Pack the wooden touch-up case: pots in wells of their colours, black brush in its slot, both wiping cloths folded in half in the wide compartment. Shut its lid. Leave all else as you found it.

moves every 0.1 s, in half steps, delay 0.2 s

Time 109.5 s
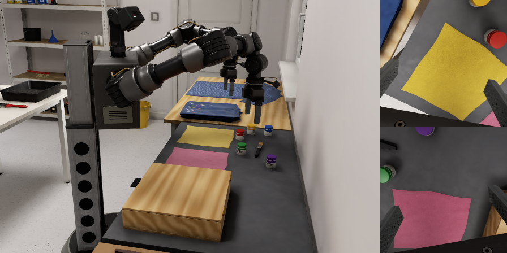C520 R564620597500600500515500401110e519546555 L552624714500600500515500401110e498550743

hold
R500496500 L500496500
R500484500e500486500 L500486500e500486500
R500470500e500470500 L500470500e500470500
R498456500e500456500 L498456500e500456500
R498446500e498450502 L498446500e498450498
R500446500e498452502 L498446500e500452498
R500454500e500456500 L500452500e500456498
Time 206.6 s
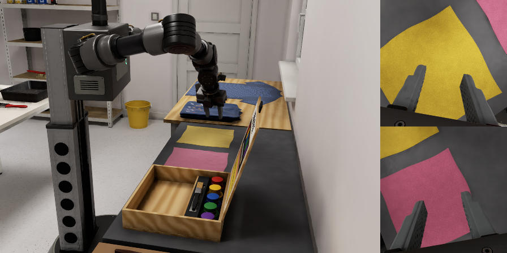C520 R526623608517590541592500460045e493532528 L528638687518594471414500449045e489561761

R483560592496490500500e536540598 L504530556500534500500
R485558589496492500500e528538598 L504530554500532500500
R483558590494492502500 L504530554500532500500
R483558588494490502500 L504528556500534500500
R485556589496490500500 L504526556500534500500
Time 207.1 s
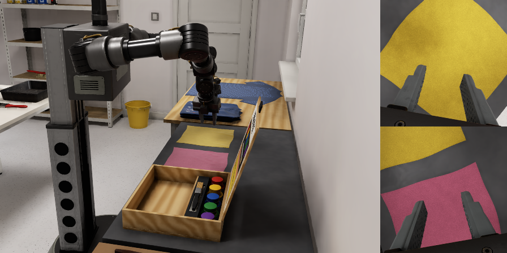C520 R522638631513592538595500468045e503541553 L530646701508594466403500477045e483563767

R486554583496490500500 L502528556502534500500
R486548573496492500500 L504528554502532500500e506498494
R488536555496494500500 L504526550502530500500e509498491
R493524537 L503522542500526500500e509496489
R496516522500498500500 L500516530500518500500e508500493
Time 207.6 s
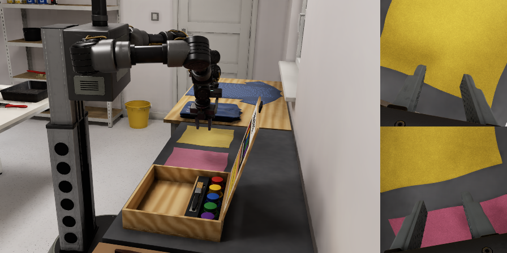C520 R518653653508594534597500476045e505554578 L531653716497594466400500507045e482564767

R497510516500498500500 L501508518500512498500
R499506508 L501504508
L502500502502502500500
L500500500
hold
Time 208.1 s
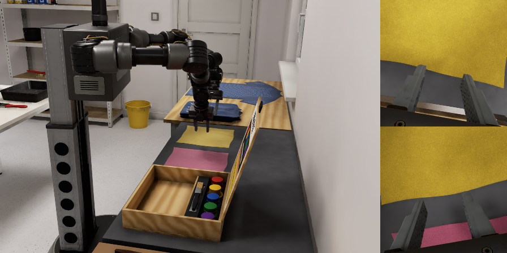C520 R517657660507594533598500479045e504557585 L531657723493594466402501522045e483564766

hold
L498500500
R500502502 L498504500
R501518508 L498518494
R503536514e497546512 L499536486
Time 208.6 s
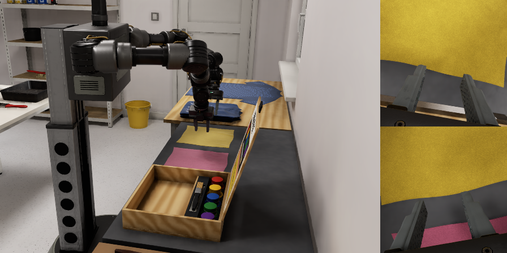C520 R517657660507594533598500478045e504557585 L531657723493594467402500522045e484564765

R506552520 L499552482500498500500
R510558521e490564521 L498558480
R508558521e488564523 L498558480
R506554520e486558521 L499554482
R503540516e487542517 L499540486
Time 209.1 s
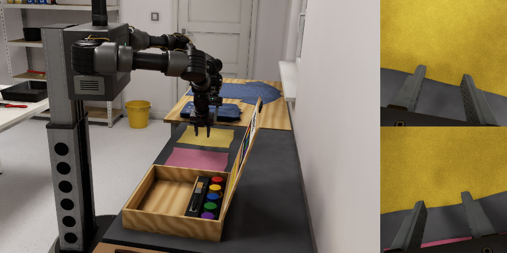C520 R519666664507594533598500479045e503568589 L531667720493594467402500521045e486570763

R503526510e491528511 L499526492
Re496516506 L500512496
L498504498
R500500500
hold
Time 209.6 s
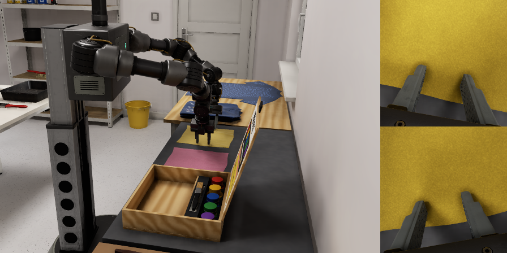C520 R520676667507594533598500478045e500578593 L531676717493594467402500521045e487575759

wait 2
R500502500 L500504498
R500504500
R500504502 L498504498
L498506498498500500500
hold
R500506502
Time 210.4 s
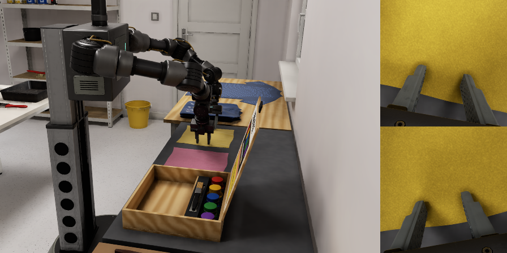C520 R520676667507594533598500478045e500578593 L531676717493594467402500521045e487575759

hold
R500504502500498500490 L500506498500500500490
R500504502500498500490 L500506498500500500490
R500506502500500500490 L498506498500500500490
R500506500500502500490
R502506500500500500490 L500504498500500500490
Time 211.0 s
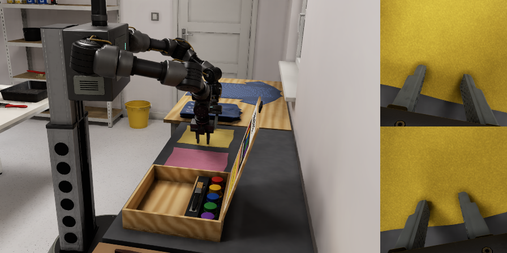C520 R520676667507594533598500479035e500578593 L531676717493594467402500521045e487575759

R502506500500500500490 L502506498498500500490
R502506500500500500490 L502506498498500500490
R502506500500500500490 L500506500500500500490
R502506500500500500490 L500506500500500500490
R502506498500500500492 L500506500500500502492
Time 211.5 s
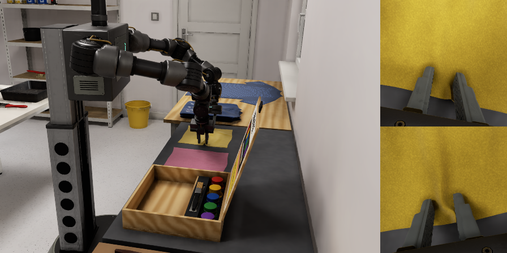C520 R519676667507594533598500479022e500578593 L530676717493594466402501521026e487576760

R502506498500500500494 L500506500500500502492
L502506500
R502508498500502500495
hold
hold
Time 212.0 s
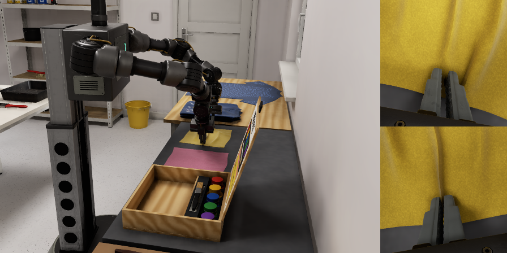C520 R519676667507594534598500479004e500578593 L530676716493594466402500521008e487576759

R502506498 L502508500
hold
R502508498
L502506500
hold
hold
hold
L502508500
hold
L502506500
hold
hold
hold
R502506498
hold
R502508498 L502508500
hold
L502506500
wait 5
L502508500
R502506498
L502506500
R502508498
hold
hold
hold
L502508500
hold
hold
L502506500
hold
hold
hold
hold
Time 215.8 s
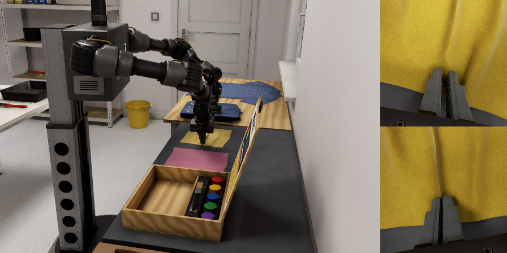C520 R519676668508594534598500479002e500579592 L530676716493594466402500521008e487576759

hold
hold
hold
L502508500
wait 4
L502506500
hold
hold
L502498502
L504490502
L504484504500500498495
R502506498498500500500 L504484502500500498539
hold
hold
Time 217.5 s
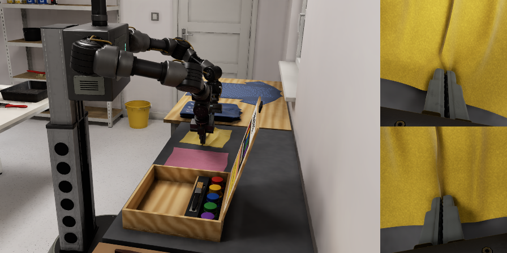C520 R519676668508594534598500479002e500579592 L531673717493594466402501521002e487575760

L500500500
hold
hold
L502502500
L502510500
L500518500
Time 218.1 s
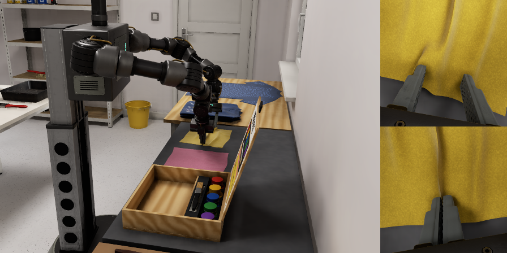C520 R519676668507594534598500479002e500578593 L531673717494594466402501521046e487574761

L500520500
L500518500
L502512500
hold
hold
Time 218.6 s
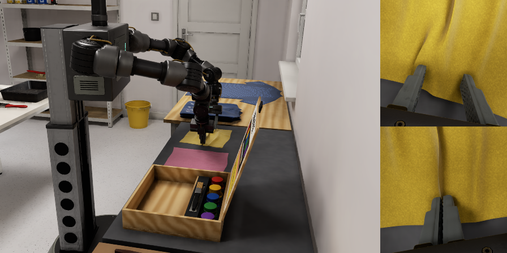C520 R519676668507594534598500479002e500578593 L531676717493594466402501521045e487576760

hold
hold
hold
L500508500
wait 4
L500510500502500502490
L500510500502500502490
L500508500500500502490
L500508500500500502490
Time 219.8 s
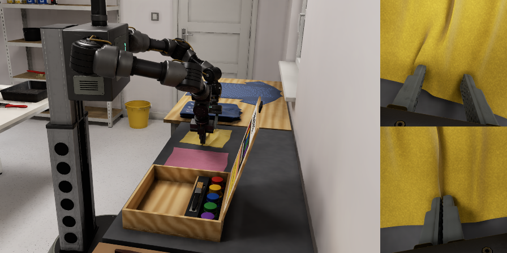C520 R519676668508594534598500479002e500579593 L531676717494594466402501521045e487576760

L500508500500500500490
L498510500500500500490
L498510500500500500490
L500508500500500502491
L500508500500500502491
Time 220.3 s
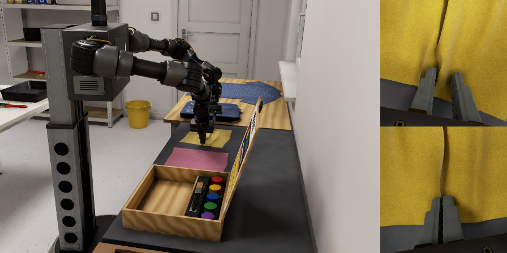C520 R519676668508594534598500479002e500579593 L531676717494594466402501521020e487576760

L500510500500502502495
hold
L498510502502500500500
hold
L498508502
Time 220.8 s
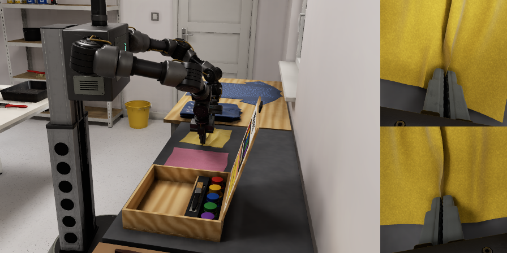C520 R519676668508594534598500479002e500579593 L531676717493594466402501521004e487576759

hold
L498510500
hold
hold
L498508502
hold
L498510500
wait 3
L498508502
hold
L498510500
hold
hold
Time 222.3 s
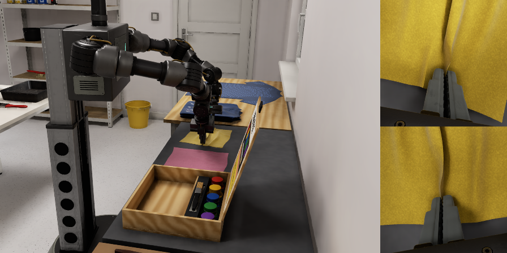C520 R519676668508594534598500479002e500579593 L531676717494594467402501521004e487576759

L498508502
hold
L498510500
hold
hold
hold
L498508502
hold
L498510500
hold
hold
hold
L498508502
hold
L498510500
hold
hold
hold
hold
L498508502
hold
L498510500
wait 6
L498508502
hold
hold
hold
L498510500
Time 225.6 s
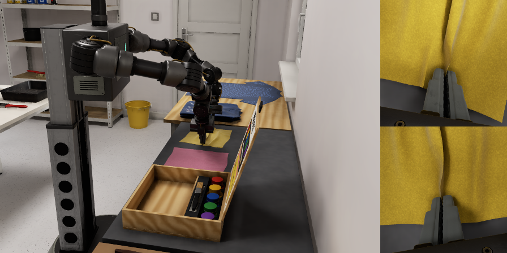C520 R519676668508594534598500479002e500579593 L531676717494594467402501521004e487576759

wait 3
R502496498 L498498502
R502482498 L498484502
R502460500 L500462500
R500442500 L500442500
R500426500 L498426500
R498416500e511440491 L500416498
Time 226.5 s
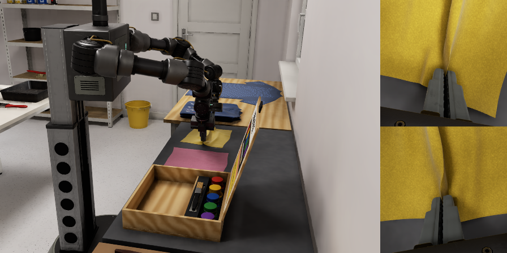C520 R520670667508594533598500479002e501576592 L531671717494594467402501521003e486574761

R500412498e509432487 L502410500
R500410498e507430489 L502408500
R500408498 L500406496
R497408492 L497408490
R494414478 L492416477
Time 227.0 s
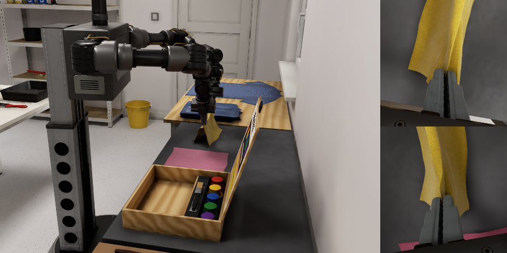C520 R520648667508594533598499479002e503560588 L531649717494594467402501521003e484562765

R493422460500496502500 L487422461500498502500
R489440435500492502500e503450432 L475440438500492502500e504472496
R487460415500488502500e501460414 L468458418500488502500e510482493
R484480403500486502500 L461480409500488502500e515498487
R484492401500486502500 L460492405498488502500e520504478
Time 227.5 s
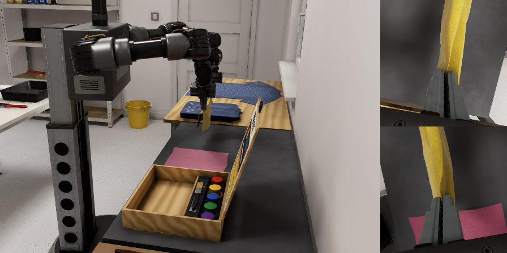C520 R518629657506594534598500482002e504545578 L527629707495594467401500517003e483553766

R484498401500486502500 L460500403498488502500e528506472
R482500401498486504500 L462500403498488502500e533506463
R482498399498488502500 L460498401498488502500
R480502401498488502500 L460500403500488502500
R482498401500488502500 L460498401500488502500
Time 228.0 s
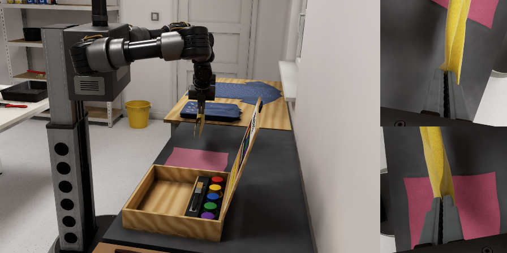C520 R514627632500594534600502494002e503541553 L518628683497594466400499506003e489553760

R482500401500486502500e469492412 L460500401500486502500
R484500401500486502500e465492416 L460500403500486502500
R482498403498488502500e462492419 L460498403498488502500
R480500403498488502500e458500423 L460498403498488502500
R482500403500488502500e452496424 L460498403500488502500
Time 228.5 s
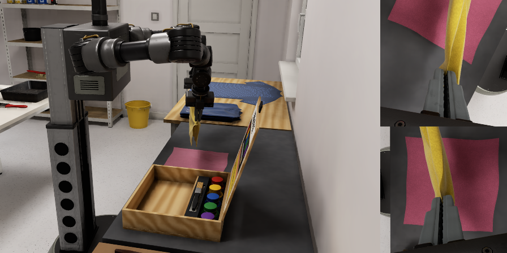C520 R509627607496594534600503505002e495540530 L507628658500594466400498494003e501553743

R484500403500488502500 L460498401500488500500
R482498403500488502500 L460500401500488500500
R482498403498486502500 L460498401500488502500
R483500405498486502500 L462498403500488502500
R483500405500488502500e446496446 L462498403498488502500
